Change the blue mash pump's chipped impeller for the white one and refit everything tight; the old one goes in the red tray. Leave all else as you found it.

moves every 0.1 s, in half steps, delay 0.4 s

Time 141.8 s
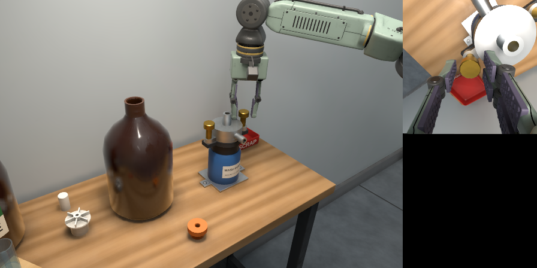C531 R529596450500600500401500511037e612547415

R500500500500568500500
hold
R500500500500504500500
hold
R500500500500500500463
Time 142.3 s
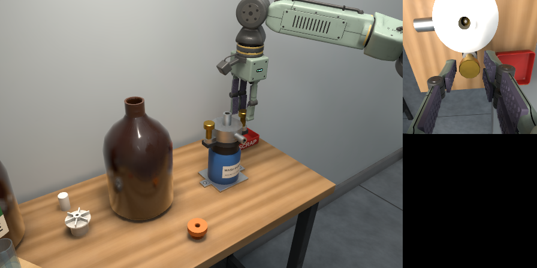C531 R529596450500600500457500590037e612547416

hold
hold
hold
hold
hold
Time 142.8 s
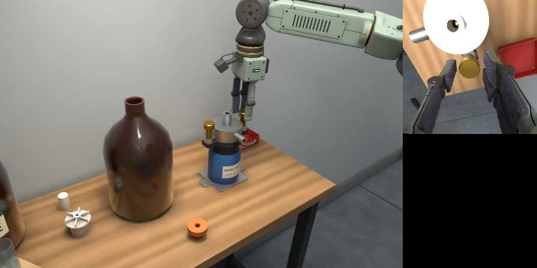C531 R529596450500600500468500595036e612546415

hold
hold
R501500502501474502500
R499500503501430502500
R499500503500400500500
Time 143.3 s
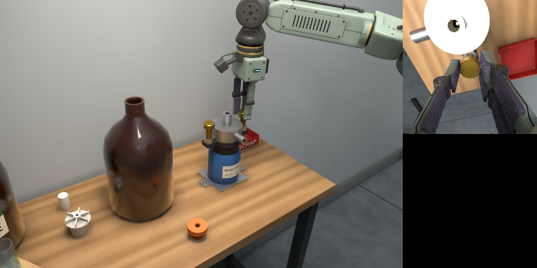C531 R529596450500600500468500595026e612546415

R498500501500388500500e499524509
R498500501500386500500
R500500500500388500500e500520506
R500500500500388500500
R500500500500388500500e498520507
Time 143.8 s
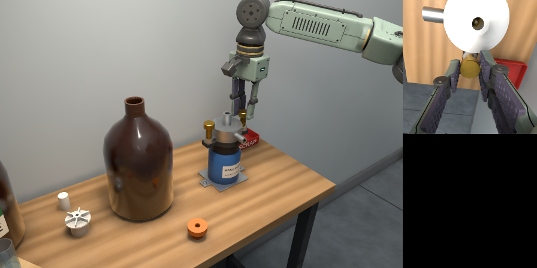C531 R529596450500600500424500565026e612550417

R500500500500388500500
R500500500500388500500e498516505
R500500500500388500500e499510503
R500500500500386500500e501490497
R500500500500386500500e501490497
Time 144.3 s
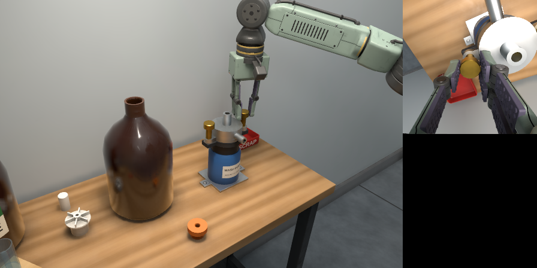C531 R529596450500600500406500467026e611556419

R500500500500388500500
R500500500500388500500e499510503
R500500500500388500500e501490497
R500500500500386500500e501490497
R501500502500386500500
